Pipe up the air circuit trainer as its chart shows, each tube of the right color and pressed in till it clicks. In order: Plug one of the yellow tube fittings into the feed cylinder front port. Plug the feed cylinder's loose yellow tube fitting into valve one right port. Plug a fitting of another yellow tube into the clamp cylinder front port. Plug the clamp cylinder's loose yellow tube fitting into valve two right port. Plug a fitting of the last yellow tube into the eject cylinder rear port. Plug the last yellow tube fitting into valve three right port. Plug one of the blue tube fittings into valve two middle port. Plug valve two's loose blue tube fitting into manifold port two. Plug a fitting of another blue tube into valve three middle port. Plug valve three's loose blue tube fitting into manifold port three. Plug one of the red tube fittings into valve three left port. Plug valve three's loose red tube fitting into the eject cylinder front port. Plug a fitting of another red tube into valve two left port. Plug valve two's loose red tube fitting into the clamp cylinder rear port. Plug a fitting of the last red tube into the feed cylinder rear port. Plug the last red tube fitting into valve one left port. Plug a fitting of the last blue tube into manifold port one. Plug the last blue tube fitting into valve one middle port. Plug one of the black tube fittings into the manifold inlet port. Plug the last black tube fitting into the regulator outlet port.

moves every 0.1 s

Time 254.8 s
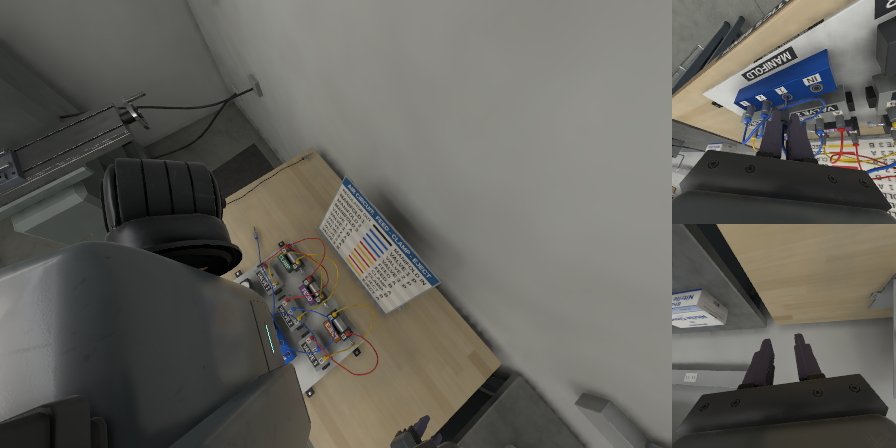C568 R555687185563573526448516584031e451622118 L441717238557582494509501600013e391626307 E568569

L500500500
hold
L500501500
L500509500
L500518500
L500523500
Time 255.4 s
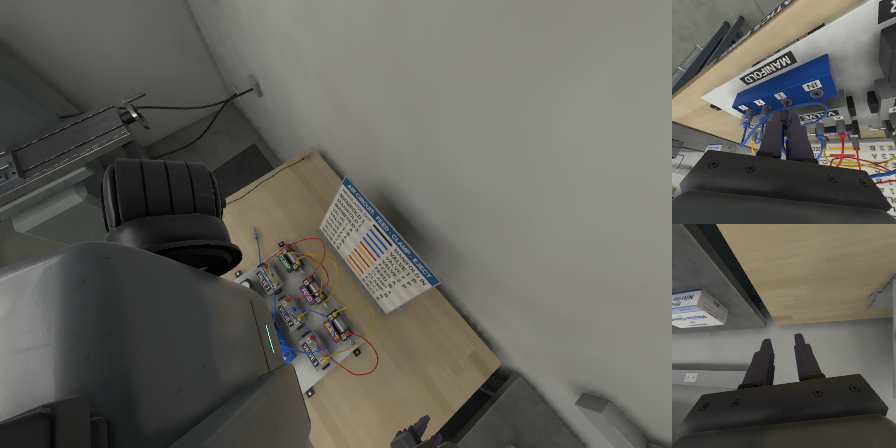C568 R555687185563573526448516584031e451622118 L441719238557582494509501600013e392627306 E568569

L500525500
L500523500
L501516500
hold
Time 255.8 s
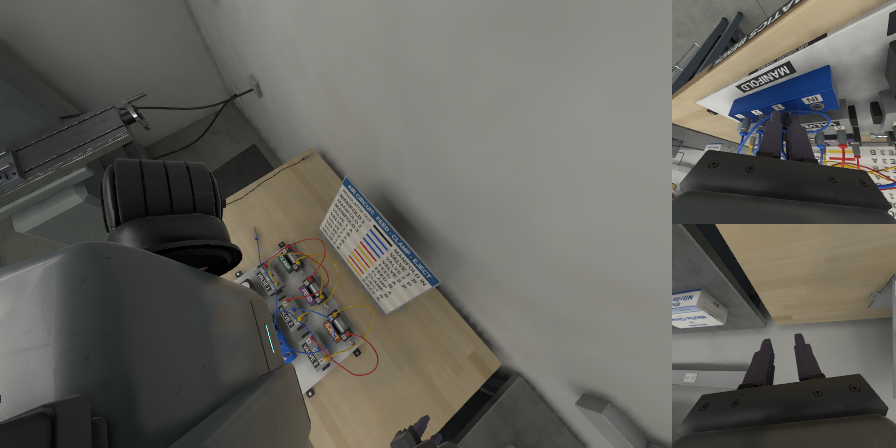C568 R555688185563573526448516584031e451622118 L441724238560580494509501600013e393628303 E568569

hold
L500506500500500502500
L500499500500500501500
L500497500500500500500
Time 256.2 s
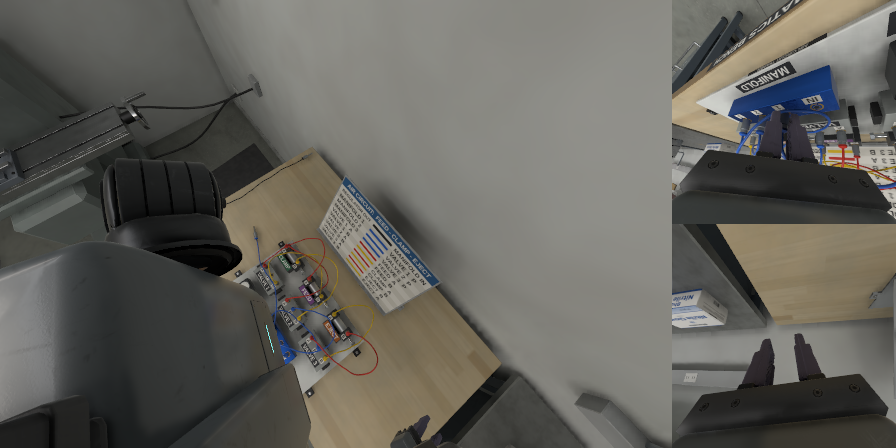C568 R555687185563573526448516584031e451622118 L440724238560580494509501600013e392628304 E568569

hold
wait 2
L500497500500500499518
hold
hold
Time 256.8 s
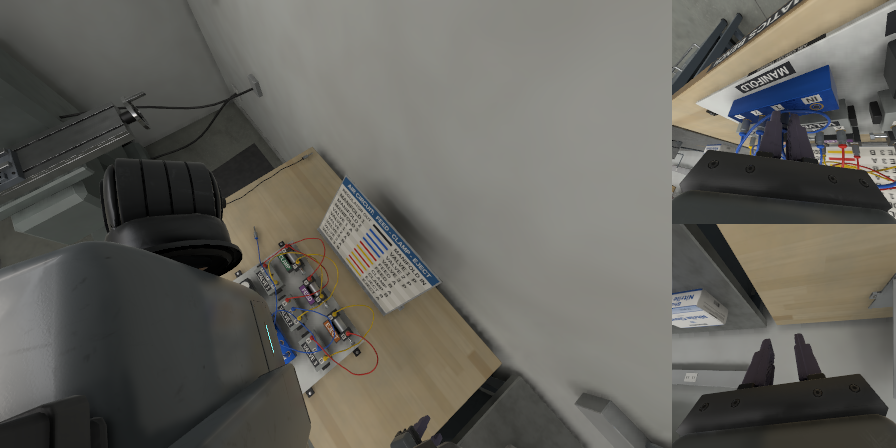C568 R555687185563573526448516584031e451622118 L440724238559580494509501600013e392628304 E568569

hold
hold
hold
L498499501
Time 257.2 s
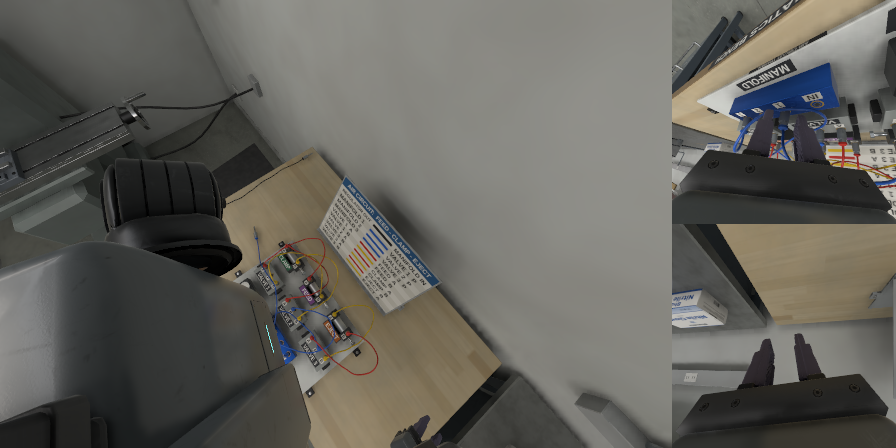C568 R555687185563573526448516584031e451622118 L440723238560580494509501600031e392628304 E568569

L489488501
L479476502
L474470503e488485511
L477469502e490485510
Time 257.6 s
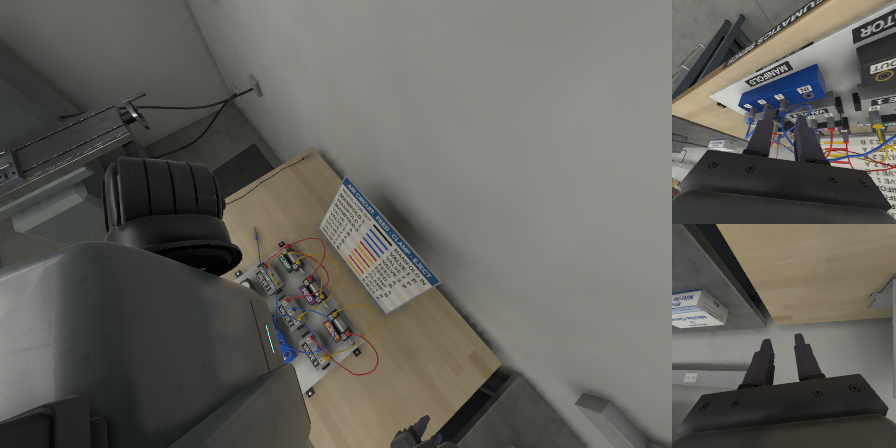C568 R555687185563573526448516584031e451622118 L433714239560580494509501600031e388623307 E568569

L486466501e490485509
L494464503501501500500e492486512
L499475515504507503500
L499489530509515506500
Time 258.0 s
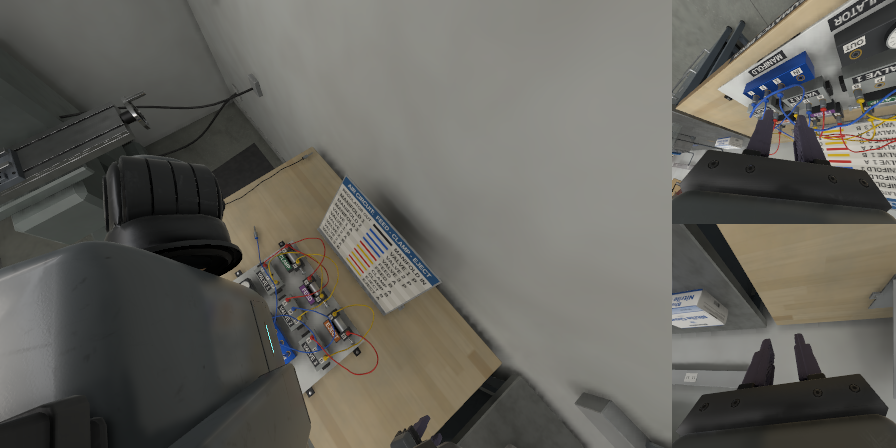C568 R555687184563573526448516584031e451622118 L429700244556582493516497599031e386616314 E568569

L499495546514521508500
L498496555517524510500
L498497559519524512500
L499499560520523514500
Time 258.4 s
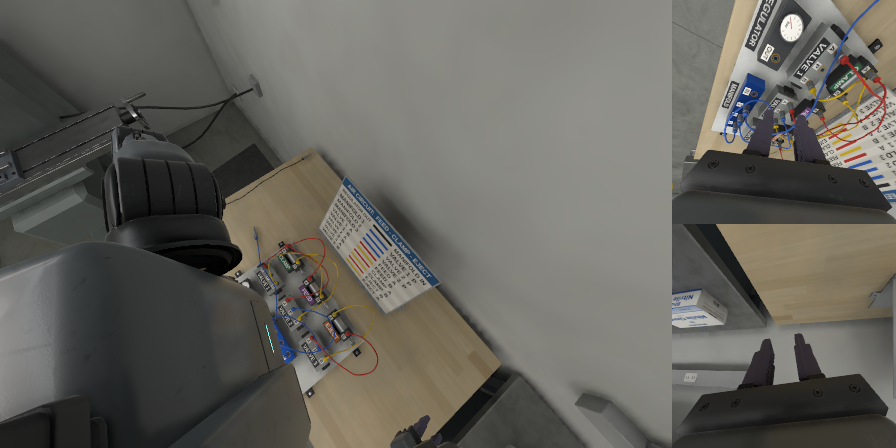C568 R555687185563573526448516584031e451622118 L428699268540591499552478583031e392606333 E568569

L500501559520522515500
L501503558520522516500
L502507556520521517500
L502510553520520518500e514500510
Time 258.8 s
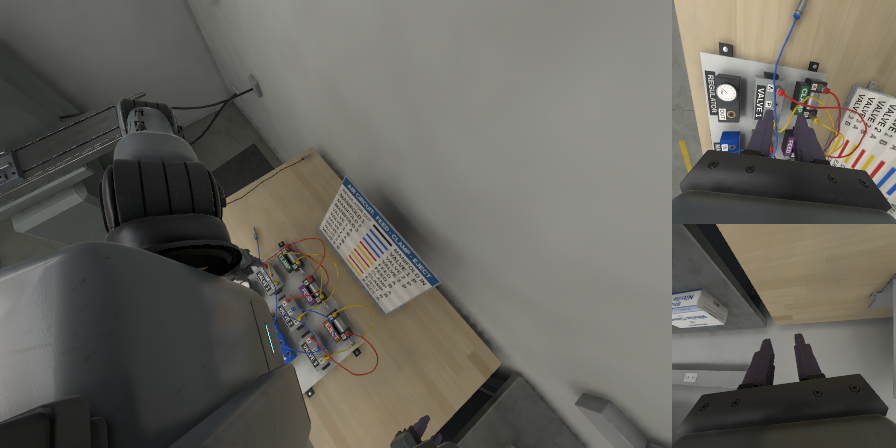C568 R555687185563573526448516584031e451622118 L429700290522596515578473557031e398599344 E568569

L503514549520521518500
L504518546519521518500
L505523539518522518500
L506526533516523517500
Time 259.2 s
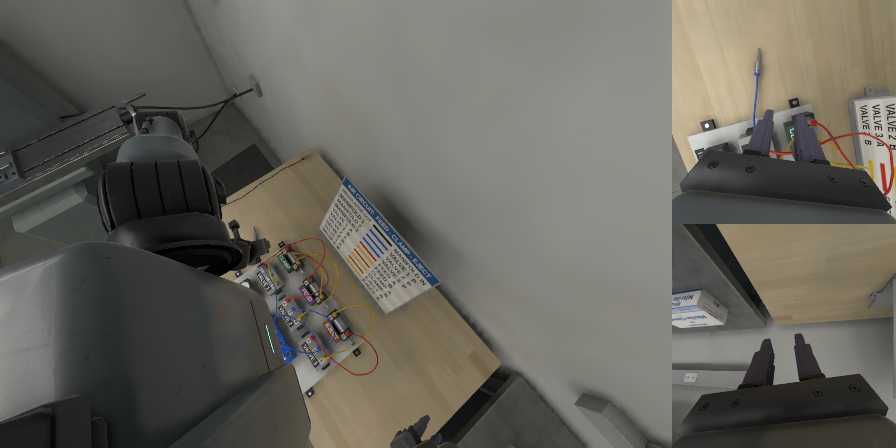C568 R555687185563573526448516584031e451622118 L431709312504591541598488517031e402605343 E568569

L506527524513521514500
L505524516510518510500
L503520508506510505500
L501516505502503502500
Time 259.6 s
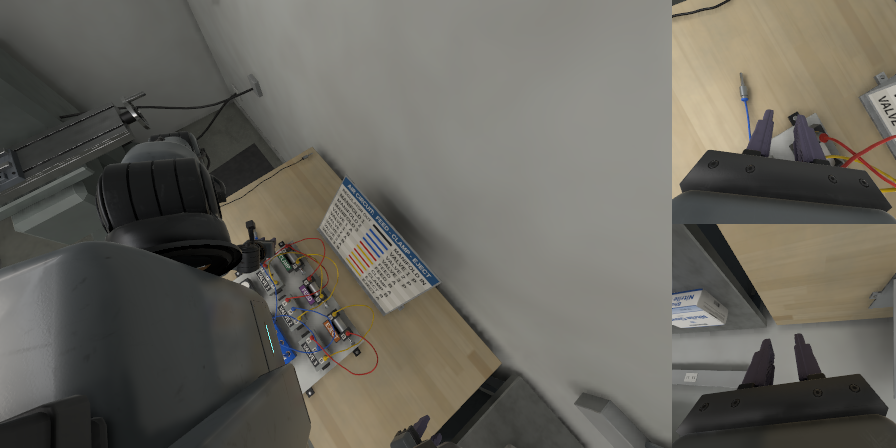C568 R555687184563573526448516584031e451622118 L433719318503586552600500495031e405614338 E568569

L501511504
L501506502
L500503500
hold
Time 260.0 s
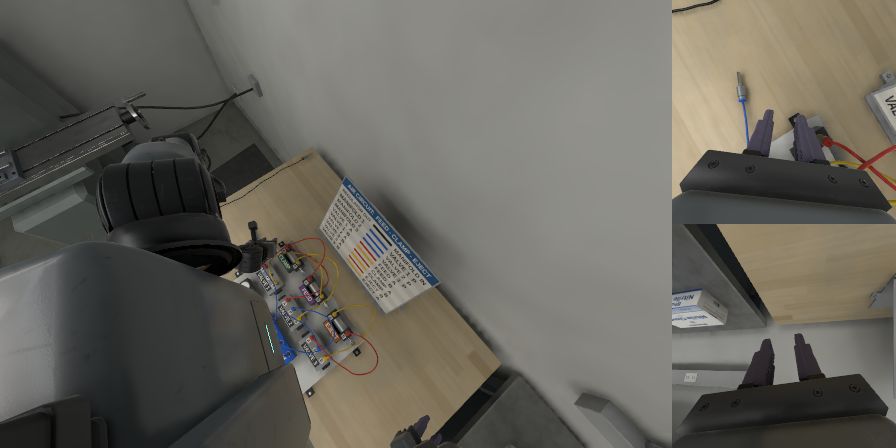C568 R555687185563573526448516584031e451622118 L433722319502586551600500495031e405615337 E568569

hold
hold
L498486496497495497500
L495472492493490494500
L489463493492487492500
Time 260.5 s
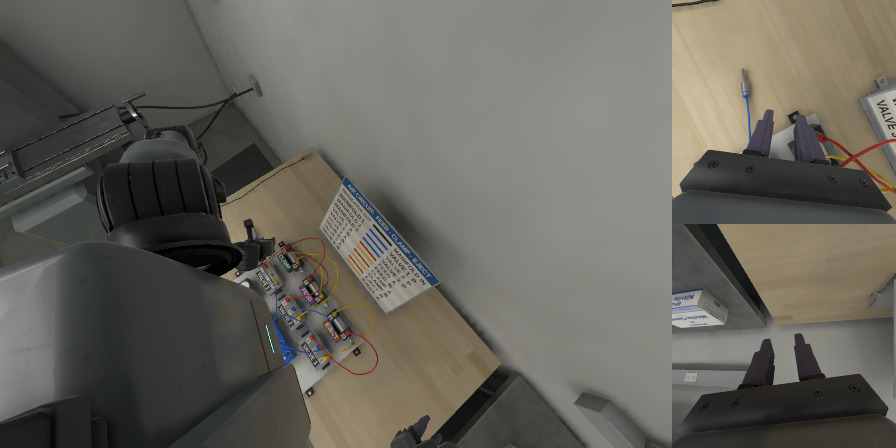C568 R555687184563573526448516584031e451622118 L432718318502587549600497500031e404610341 E568569

L484465494493485491500
L479496497501483499500
L476528499509481508500
L480538495510481511500
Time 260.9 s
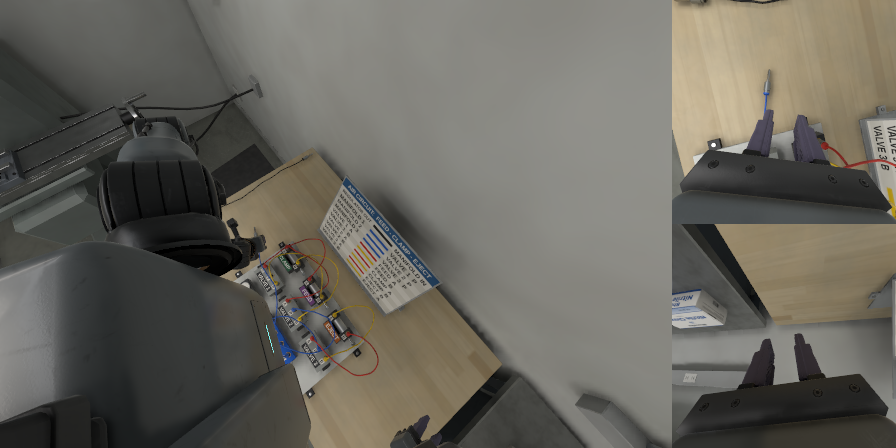C568 R555688185563573526448516584031e451622118 L425711316496589546597492524031e401609339 E568569

L484533496509484510500
L491525501506491506500
L497518502
L498511504
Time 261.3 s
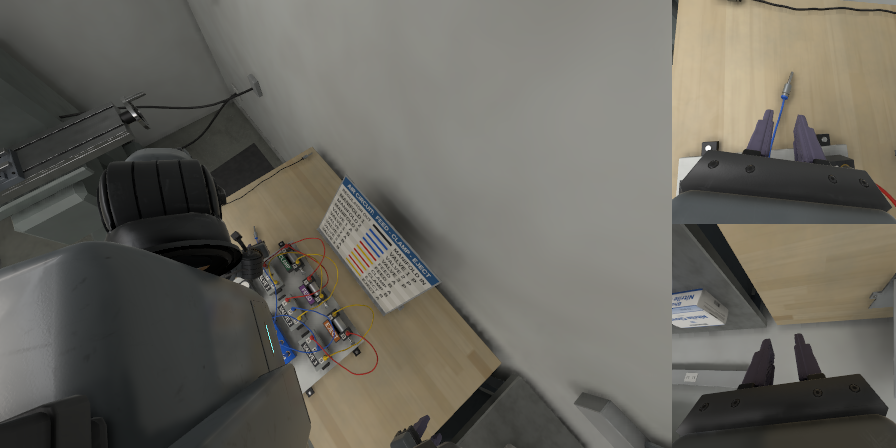C568 R555687184563573526448516584031e451622118 L419724316477582553591499541031e401619330 E568569

L499506503
L500503501499500500500
hold
hold
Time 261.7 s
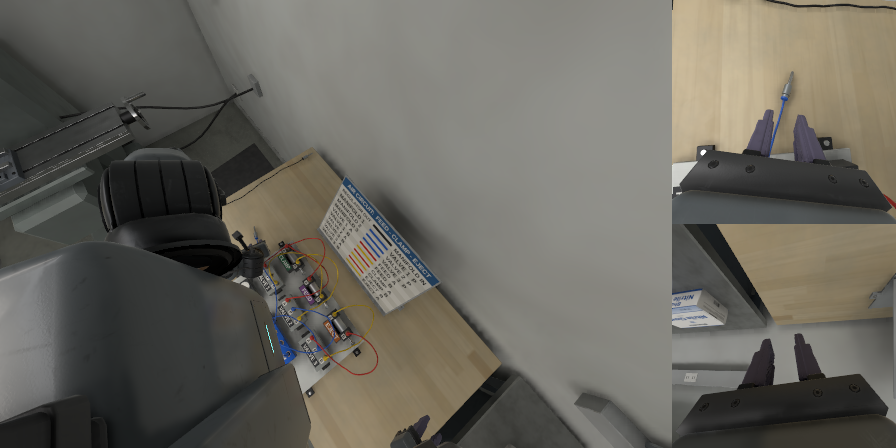C568 R555687185563573526448516584031e451622118 L419726317477582552591500541031e399618329 E568569

hold
L492507514508500504500
L485514528514501507500
L489518526511501505500
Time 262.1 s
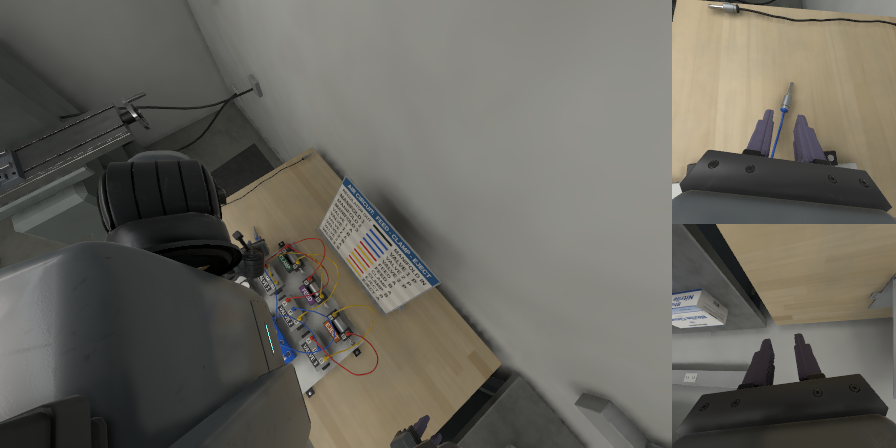C568 R555687184563573526448516584031e451622118 L415730323473575561591500541031e403623327 E568569

L492518519
L495514510
L497509504499500500469
hold
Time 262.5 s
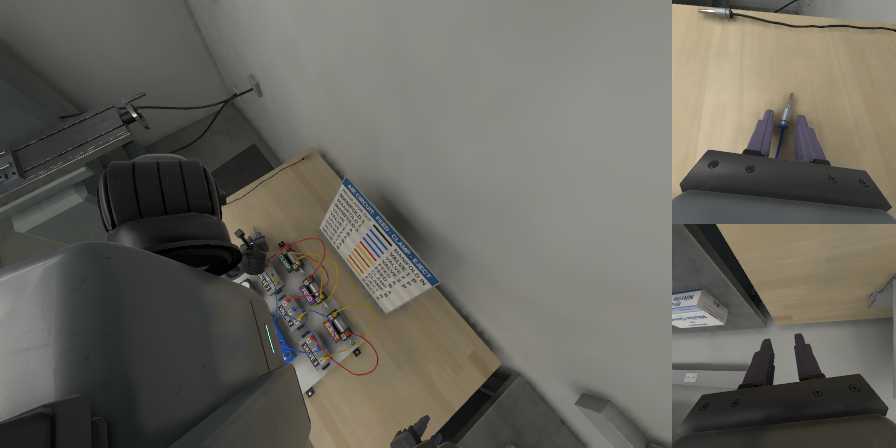C568 R555687185563573526448516584031e451622118 L413736328472572564591500540031e401624323 E568569

L500501500
hold
L500500500
hold
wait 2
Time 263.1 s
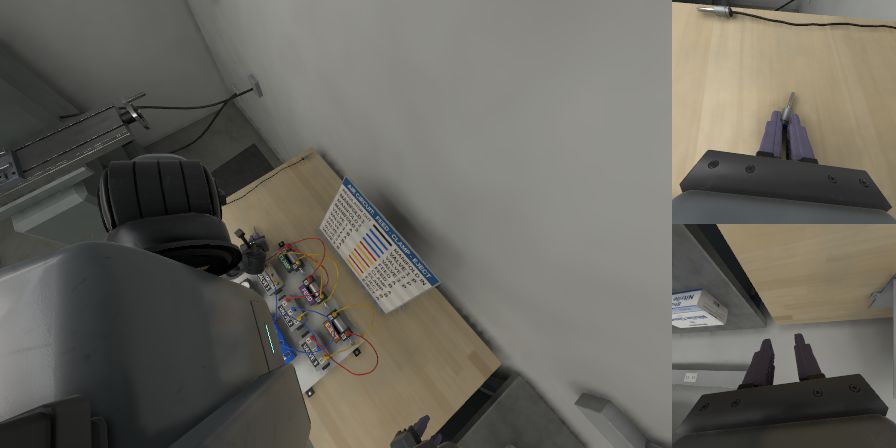C568 R555687185563573526448516584031e451622118 L413736328472572563591500540013e401624323 E568569

L500488500
L501476499500499498500
L505473495498497491500
L508474487496494483500
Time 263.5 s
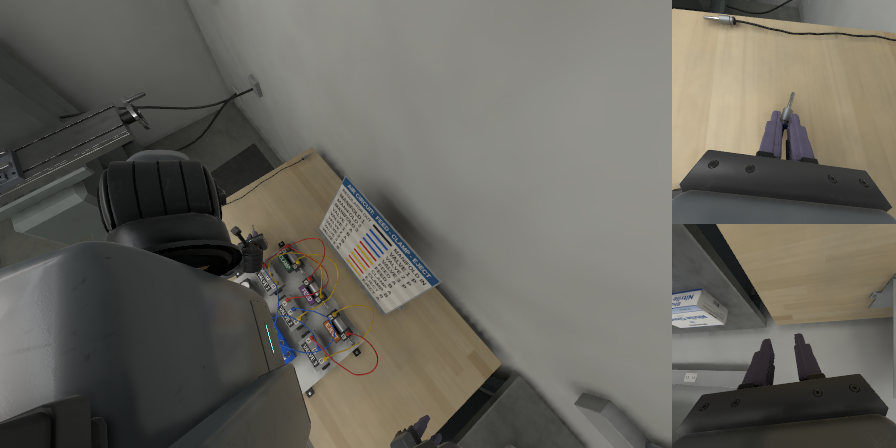C568 R555687185563573526448516584031e451622118 L414729328473573562591498542013e400620329 E568569

L511470479492490476500
L514466473489488472500e487462524
L515464470486486471500
L515466467484484472500
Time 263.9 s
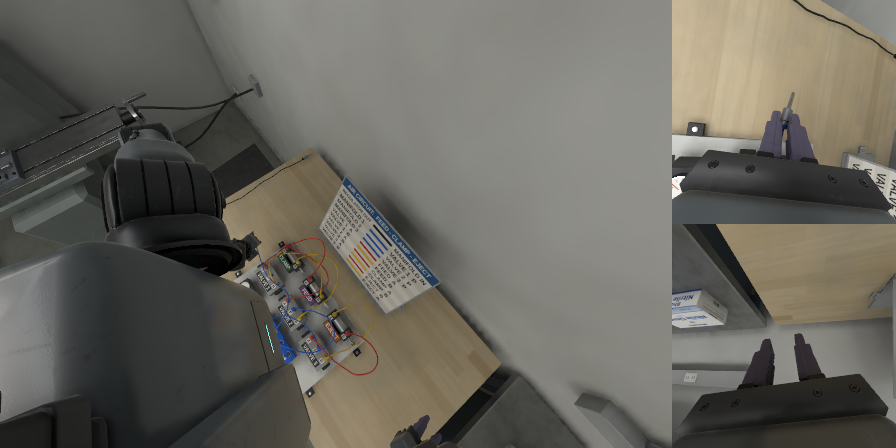C568 R555688185563573526448516584031e451622118 L420714316498589546574471560013e395605338 E568569

L513468466483483473500
L513470466483482474500
L512473466482481476500
L511476467481480477500
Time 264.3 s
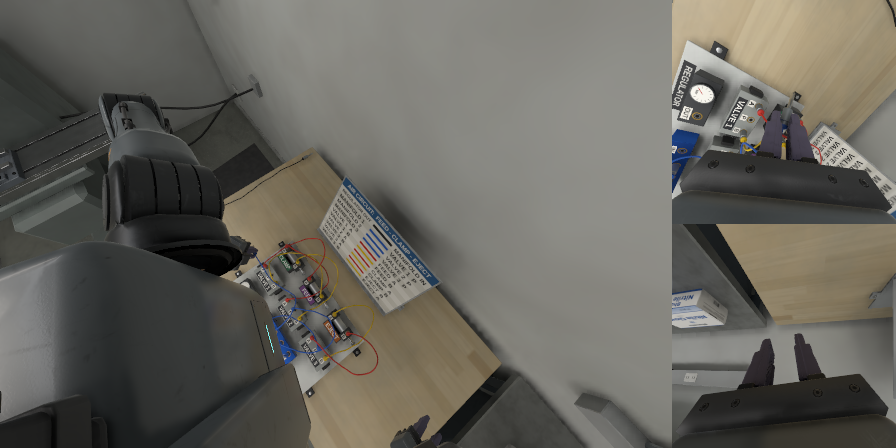C568 R555688185563573526448516584031e451622118 L425700301524594524541468585013e394593344 E568569

L510480470482479478500
L509484473482478479500
L507489475483477479500
L506494479484476480500
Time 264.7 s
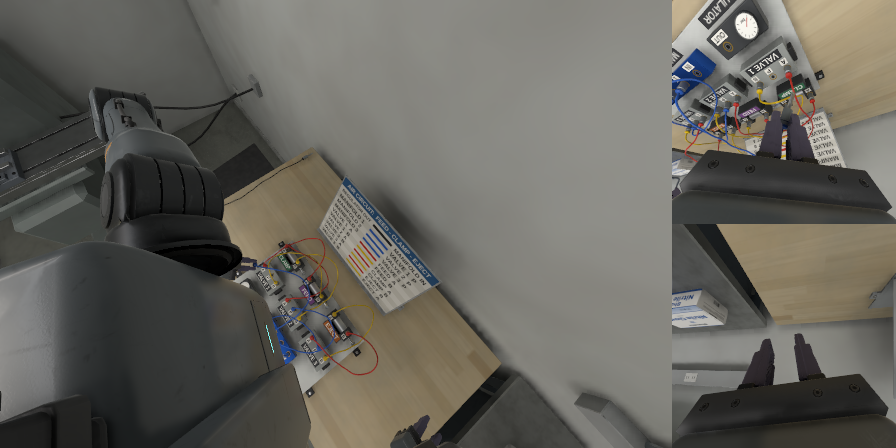C568 R555688185563573526448516584031e451622118 L429693289548587511502486599013e391592341 E568569

L504501484485475481500
L502506489486474483500
L500510494489477485500
L499515499492481488500
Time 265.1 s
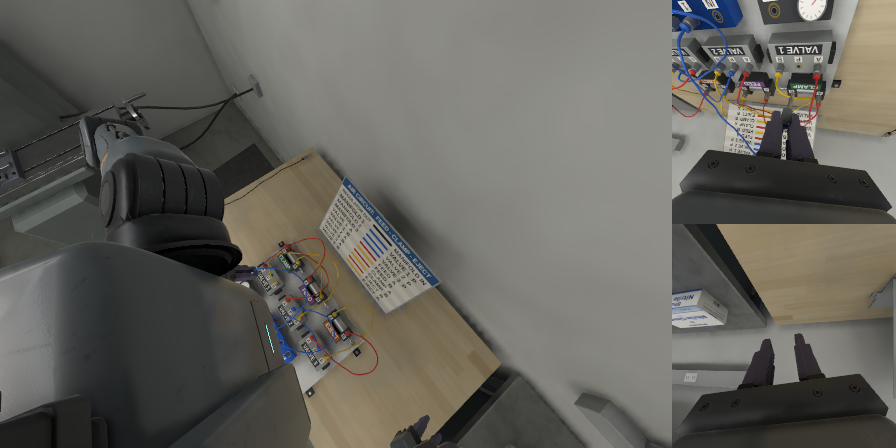C568 R555688185563573526448516584031e451622118 L430694284563576514468509594013e384599330 E568569

L499527501496489494500e497521479
L501537501
L509532504
L514521508
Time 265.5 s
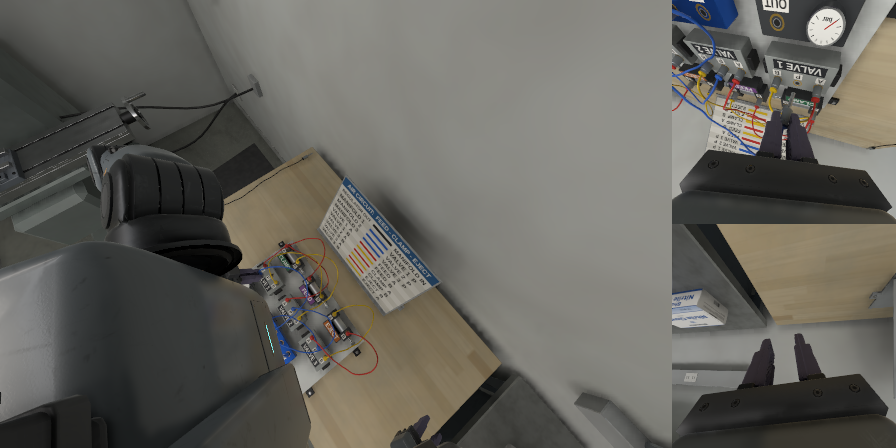C568 R555687184563573526448516584031e451622118 L431708284567572519457516589013e384607323 E568569

L512512508
L507507504499500500500
hold
hold
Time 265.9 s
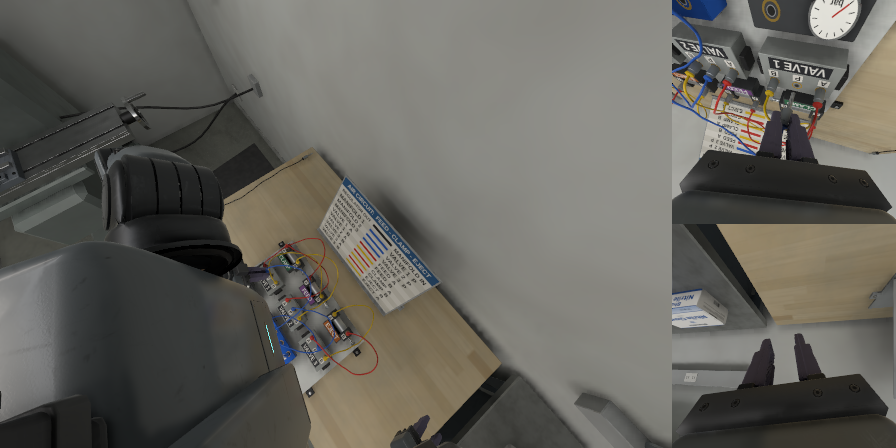C568 R555688185563573526448516584031e451622118 L435712286567572519457517588013e386609324 E568569

hold
hold
L500504500501500500500
L500508501
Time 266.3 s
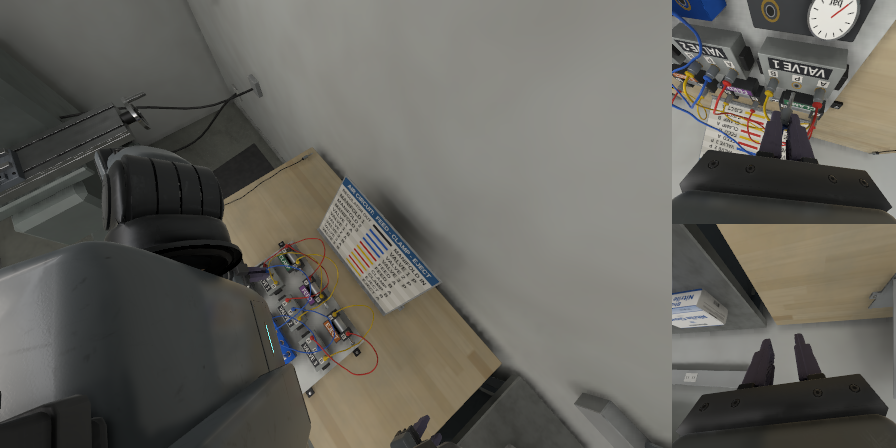C568 R555688185563573526448516584031e451622118 L435712287567572519457516589013e386609323 E568569

L500508500
L500506500
L500507500
L500507500
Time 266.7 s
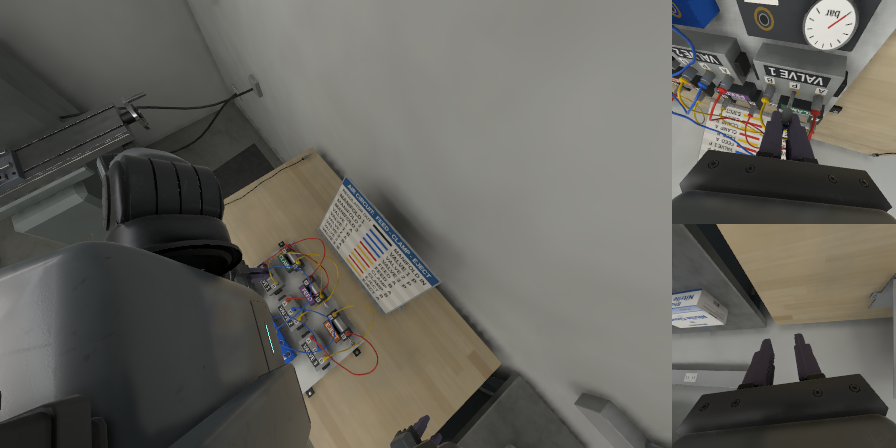C568 R555688185563573526448516584031e451622118 L435716287567572520457516589013e386611321 E568569

L500505500
hold
hold
hold
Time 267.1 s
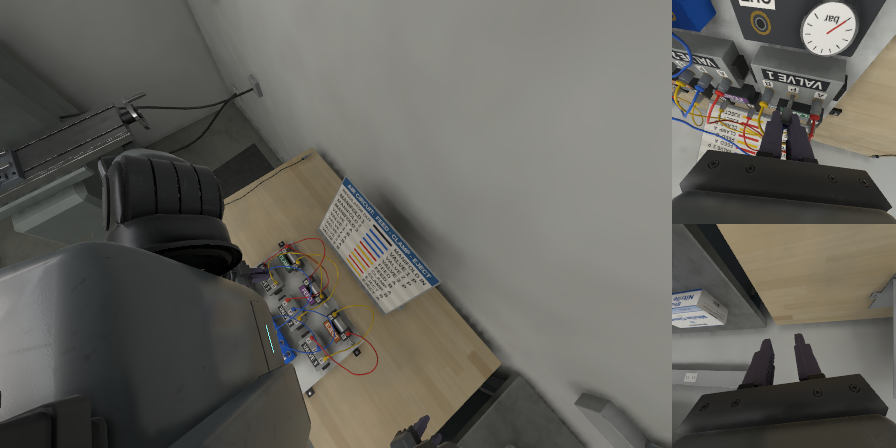C568 R555688185563573526448516584031e451622118 L435717287567572520456516589013e386612321 E568569

L500504500
L500509500
L500510500
L500509500
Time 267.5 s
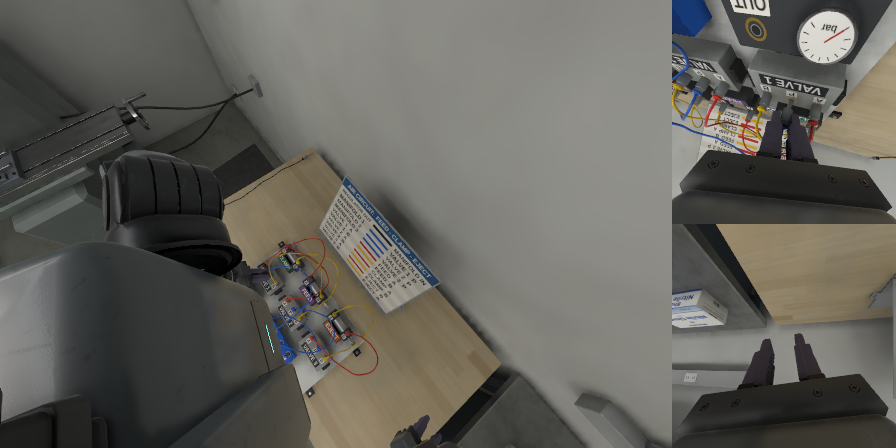C568 R555688185563573526448516584031e451622118 L435720287567571520457517589013e386613319 E568569

hold
hold
L500504500500500501514
hold
hold
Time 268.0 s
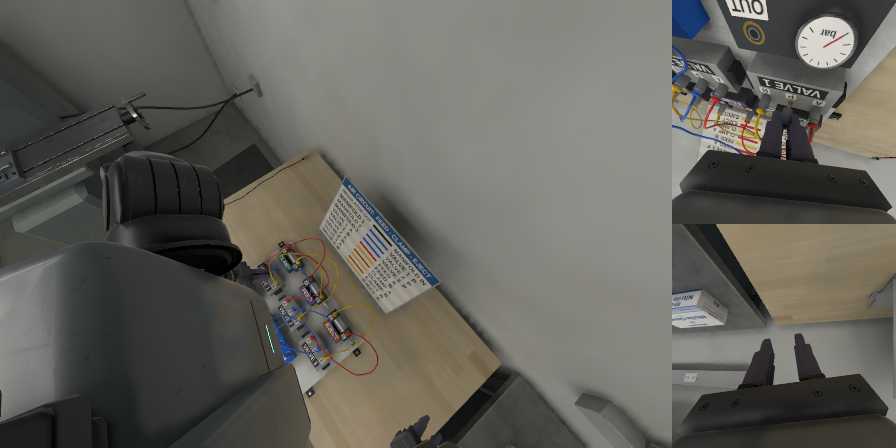C568 R555688185563573526448516584031e451622118 L435720287568571520457516589013e386614318 E568569

hold
L501502500
hold
L500500500500500502500
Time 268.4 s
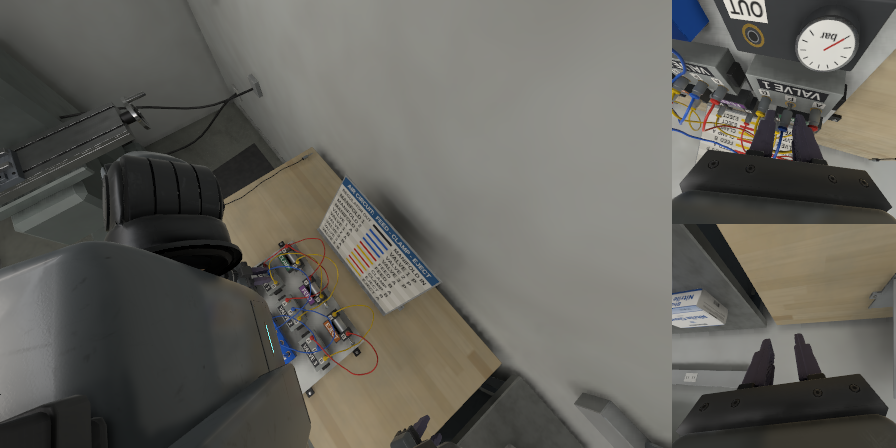C568 R555687185563573526448516584031e451622118 L435721287567572520457516589027e386614318 E568569

L500499500500500506500
L499499500501500511500
L498498500501501513500
L499498500501501513500
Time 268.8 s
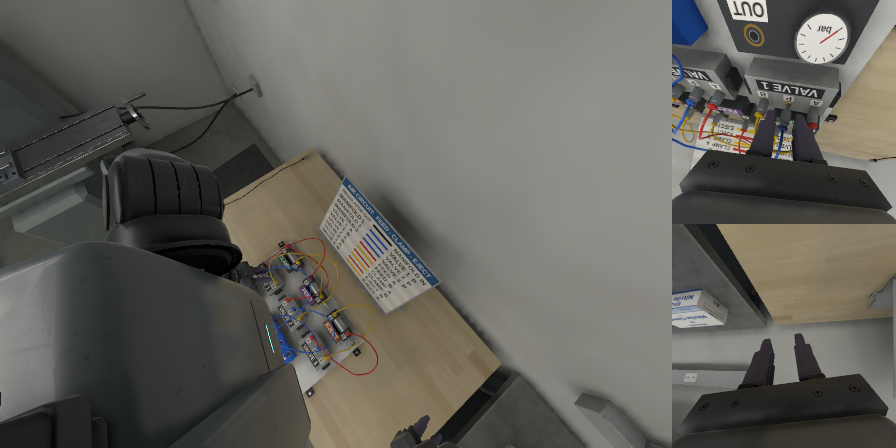C568 R555687185563573526448516584031e451622118 L434721287556580520455509589027e387612322 E568569

L499499500501501513500
L499499499501501513500
L500499500501501508500
hold
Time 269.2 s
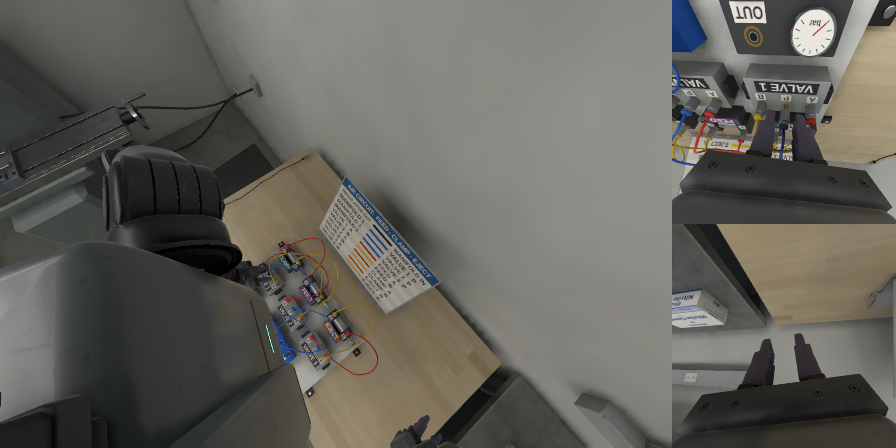C568 R555688185563573526448516584031e451622118 L434720287542588521456500590027e388610325 E568569

hold
L500500500500500500474
hold
hold
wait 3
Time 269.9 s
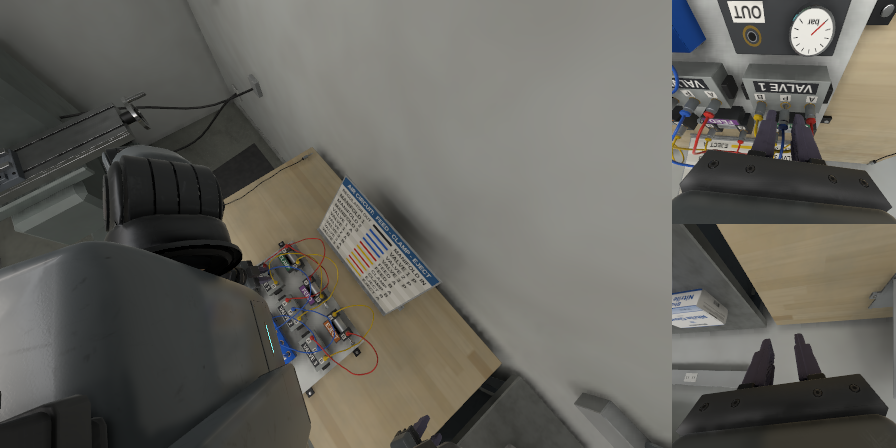C568 R555688185563573526448516584031e451622118 L434720287542588521456500590017e388610325 E568569

hold
hold
L499502500
L500514500
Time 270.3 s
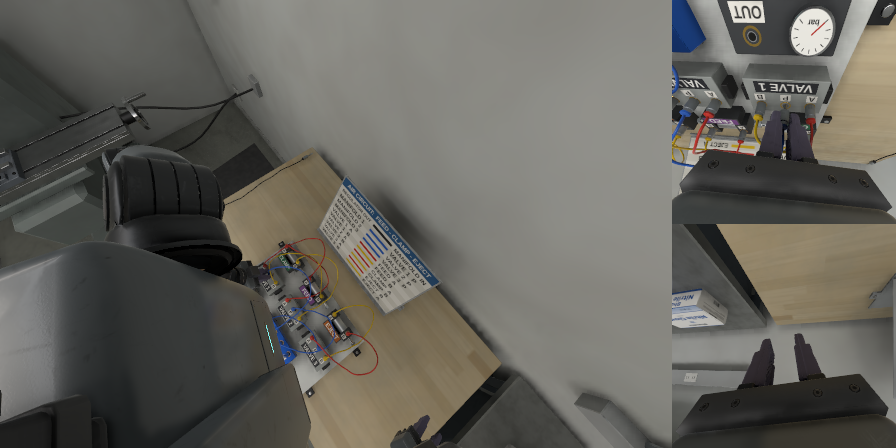C568 R555688185563573526448516584031e451622118 L434720287543588521456500590013e388610325 E568569

L500526500e505514492
L499526499e506514494
L500518499
hold
